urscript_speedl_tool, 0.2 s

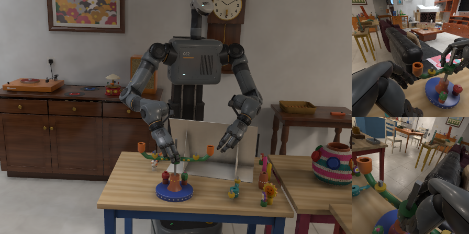R 11 588 1431, 36 93 8, 23 0 -97, 31, tips 17 24 123, 26 73 125, 6 70 124, -14 43 56. L 218 548 1491, -56 83 9, 14 -1 99, 55, tips 17 -11 124, 27 -82 125, 6 -83 124, -13 -40 67. Base. Camera 754, 1 28 96, 100 -3 0

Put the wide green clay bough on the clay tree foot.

speedl(in_tool([-0.047, 0.005, 0.118, 0.00, 0.00, 0.00]), a=5) # right
rq_move(212) # right
set_thumb([0.000, 0.000, 0.000]) # right
set_index([0.000, 0.000, 0.000]) # right
set_middle([0.000, 0.000, 0.000]) # right
set_ring([0.000, 0.000, 0.000]) # right
speedl(in_tool([0.000, 0.000, 0.000, 0.00, 0.00, 0.00]), a=5) # left
rq_move(110) # left
set_thumb([0.000, 0.000, 0.000]) # left
set_index([0.000, 0.000, 0.000]) # left
set_middle([0.000, 0.000, 0.000]) # left
set_ring([0.000, 0.000, 0.000]) # left
set_base([0.000, 0.000, 0.00])
